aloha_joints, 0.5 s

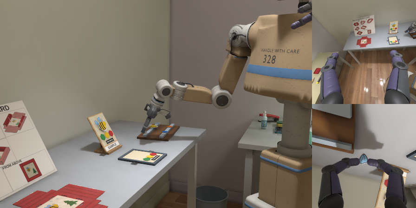R joints 1 16 30 98 -17 -81 -65, 357 -569 54, 28 -36 -89, 62 78 -12, 16, tips 0 -18 129, 0 15 130. L joints 95 71 -24 142 -79 19 -148, 347 237 537, 67 -58 -46, -71 -67 -21, 126, tips 0 75 146, 0 -74 147. Torso joints 633. Base. Camera 1108 801 484, -51 -84 -19, -86 52 0
[1.652, 1.246, -0.422, 2.474, -1.381, 0.331, -2.583, 1.00, 0.000, 0.075, 0.146, 0.000, -0.074, 0.147, 0.021, 0.274, 0.532, 1.705, -0.289, -1.415, -1.133, 0.13, 0.000, -0.018, 0.129, 0.000, 0.015, 0.130, 0.633, 0.000, 0.000, 0.000]

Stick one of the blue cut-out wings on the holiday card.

[1.650, 1.247, -0.422, 2.475, -1.379, 0.330, -2.583, 1.00, 0.000, 0.075, 0.146, 0.000, -0.074, 0.147, -0.021, 0.397, 0.137, 1.760, -0.097, -1.308, -1.043, 0.10, 0.000, -0.017, 0.129, 0.000, 0.012, 0.129, 0.633, 0.000, 0.000, 0.000]
